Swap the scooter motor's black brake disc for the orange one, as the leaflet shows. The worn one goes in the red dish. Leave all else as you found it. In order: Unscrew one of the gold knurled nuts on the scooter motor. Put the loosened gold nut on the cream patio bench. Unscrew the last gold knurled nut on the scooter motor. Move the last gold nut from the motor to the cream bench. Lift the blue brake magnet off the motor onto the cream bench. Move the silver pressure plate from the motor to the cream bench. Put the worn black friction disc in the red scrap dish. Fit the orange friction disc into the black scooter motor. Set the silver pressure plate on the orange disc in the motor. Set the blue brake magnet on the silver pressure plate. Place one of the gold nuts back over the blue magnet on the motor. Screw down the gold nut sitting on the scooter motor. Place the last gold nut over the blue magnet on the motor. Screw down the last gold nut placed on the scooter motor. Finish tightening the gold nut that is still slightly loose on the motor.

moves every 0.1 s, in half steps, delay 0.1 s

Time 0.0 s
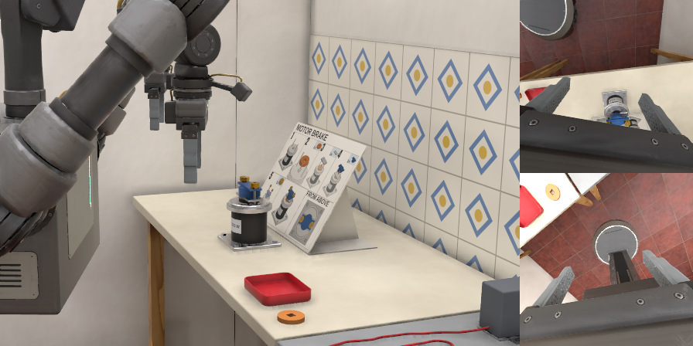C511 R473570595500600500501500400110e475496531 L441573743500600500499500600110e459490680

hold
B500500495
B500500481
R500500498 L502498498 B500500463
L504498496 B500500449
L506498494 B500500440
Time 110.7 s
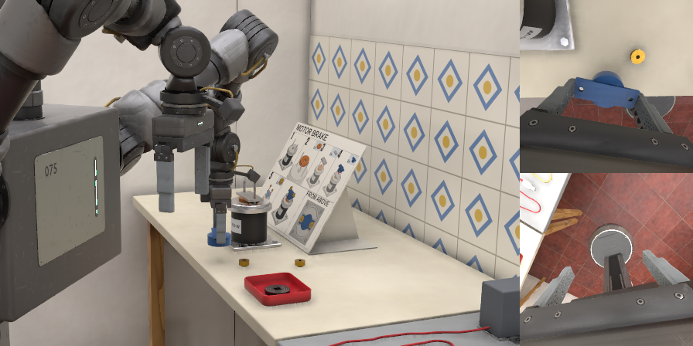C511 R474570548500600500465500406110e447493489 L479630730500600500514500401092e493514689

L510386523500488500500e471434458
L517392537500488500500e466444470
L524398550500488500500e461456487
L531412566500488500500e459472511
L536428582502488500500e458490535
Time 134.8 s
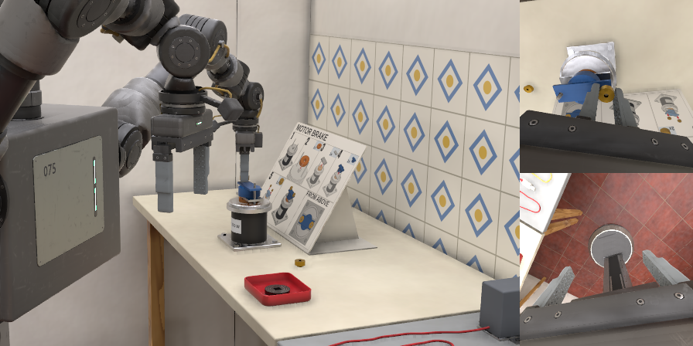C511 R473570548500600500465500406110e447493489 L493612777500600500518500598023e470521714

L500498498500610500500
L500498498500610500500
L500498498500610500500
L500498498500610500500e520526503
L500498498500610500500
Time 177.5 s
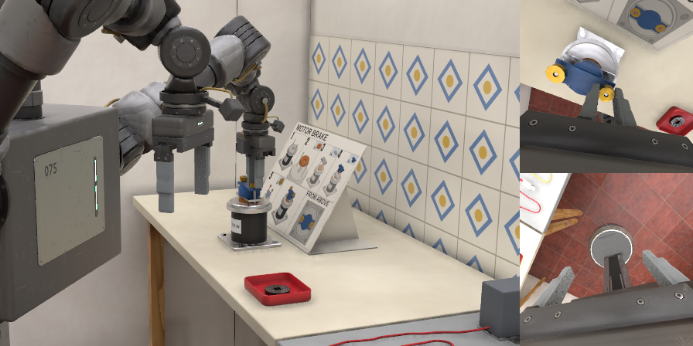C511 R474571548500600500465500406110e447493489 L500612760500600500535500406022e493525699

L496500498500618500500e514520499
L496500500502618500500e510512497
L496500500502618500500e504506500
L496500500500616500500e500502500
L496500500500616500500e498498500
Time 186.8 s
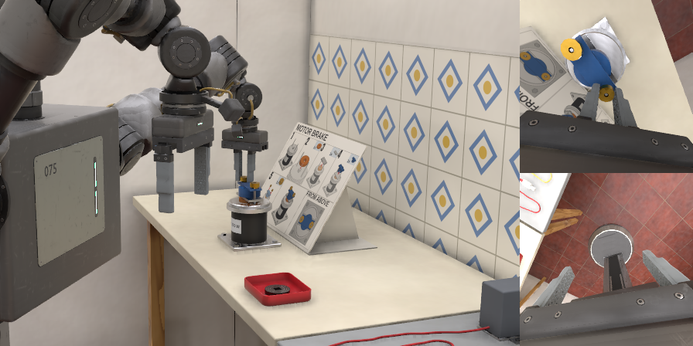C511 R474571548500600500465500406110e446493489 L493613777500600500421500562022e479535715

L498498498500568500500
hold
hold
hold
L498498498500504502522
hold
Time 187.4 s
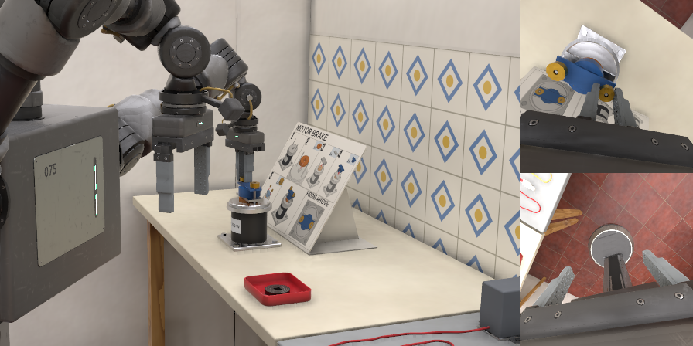C511 R474571548500600500465500406110e446493489 L493613777500600500443500582022e479535716

L498498498500502500500
hold
hold
L500490500
L500476500
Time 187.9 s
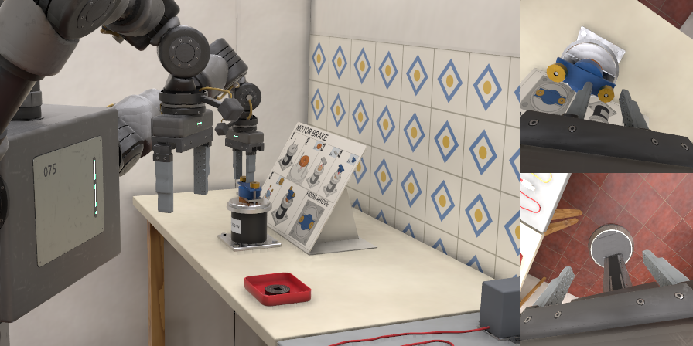C511 R473571548500600500465500406110e446493489 L493612777500600500443500582044e479535715

L498456496
L495438490
L488426475e498436470
L479422457e510422449
L478430451e510426445
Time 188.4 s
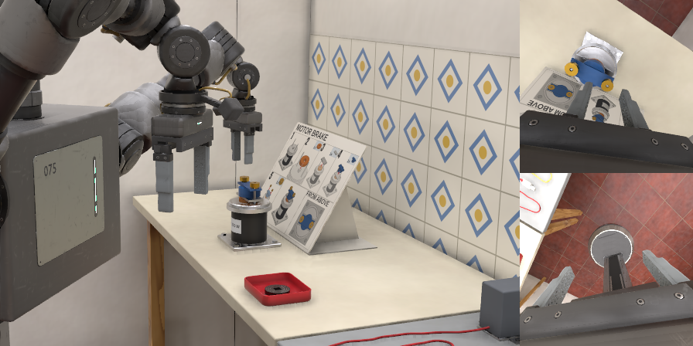C511 R473570548500600500465500406110e447493489 L490596772500600500443500582044e478521709

L481446457e509446453
L486466471
hold
L498500500
hold
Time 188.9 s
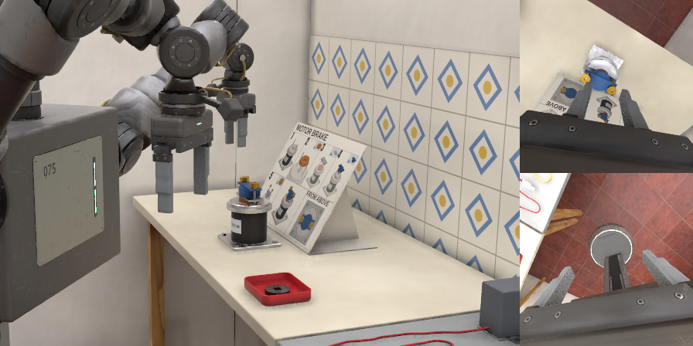C511 R473571548500600500465500406110e447493489 L487588766500600500443500582044e479514702

hold
hold
hold
hold
hold
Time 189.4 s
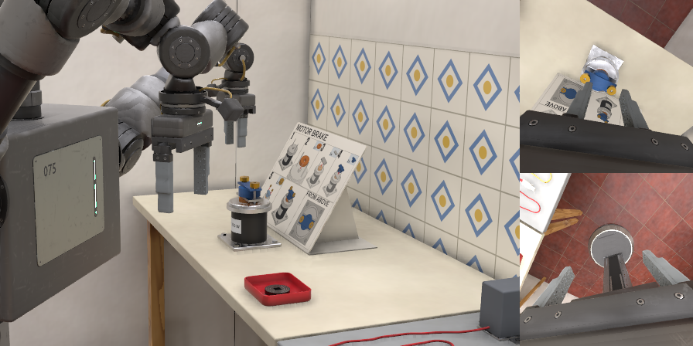C511 R473570548500600500465500406110e447493489 L487588765500600500443500582044e479514702

hold
hold
hold
hold
hold
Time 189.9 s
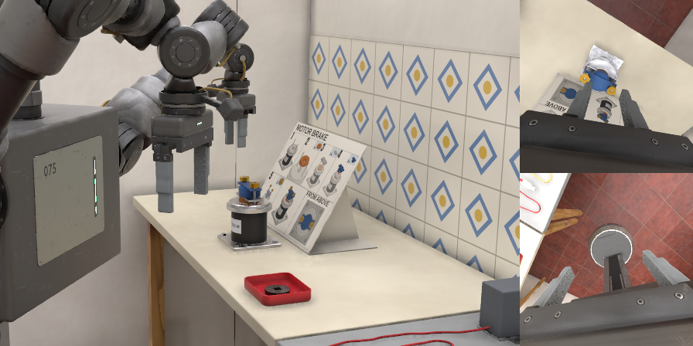C511 R473571548500600500465500406110e447493489 L487588765500600500443500582044e479514702

hold
hold
hold
hold
hold
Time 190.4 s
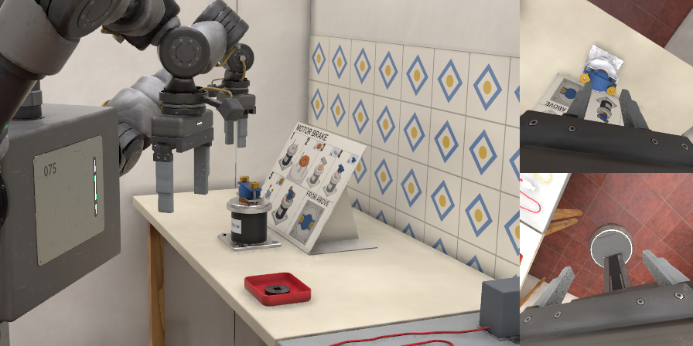C511 R473571548500600500465500406110e447493489 L487588766500600500443500582044e479514702

done
